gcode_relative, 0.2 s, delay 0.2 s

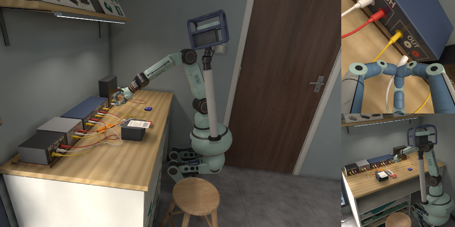R 591 171 69, 70 8 -71, 28 -94 17, 0, tips 0 -10 134, 4 2 131, -7 6 134. Base. Camera 155 1435 569, 4 -92 -39, -99 -7 7

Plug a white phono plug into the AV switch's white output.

G91 G1 X2.8 Y0.3 Z-6.7 A0.0 B0.0 C0.0 S0.0
